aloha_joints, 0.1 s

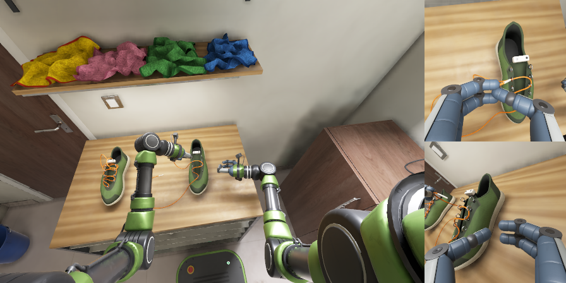R joints 14 -1 81 83 -90 30, 547 -122 977, 64 58 -50, 42 -81 -42, 11, tips 0 -15 129, 12 14 130, -12 13 131. L joints -6 12 97 46 -94 83, 584 70 1042, 33 -15 -93, -28 -96 5, 0, tips 0 3 128, 12 -2 131, -12 -1 130. Torso joints 788. Base. Camera 107 -11 1785, 59 -9 -80, -15 -99 0
[-0.110, 0.208, 1.696, 0.803, -1.648, 1.445, 0.00, 0.000, 0.003, 0.128, 0.012, -0.002, 0.131, -0.012, -0.001, 0.130, 0.249, -0.019, 1.421, 1.457, -1.572, 0.525, 0.09, 0.000, -0.015, 0.129, 0.012, 0.014, 0.130, -0.012, 0.013, 0.131, 0.788, 0.000, 0.000, 0.000]

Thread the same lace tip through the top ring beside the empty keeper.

[-0.193, 0.236, 1.631, 0.779, -1.626, 1.329, 0.00, 0.000, -0.007, 0.121, 0.012, 0.008, 0.124, -0.012, 0.006, 0.125, 0.249, -0.019, 1.421, 1.457, -1.572, 0.525, 0.09, 0.000, -0.015, 0.129, 0.012, 0.014, 0.130, -0.012, 0.014, 0.130, 0.788, 0.000, 0.000, 0.000]
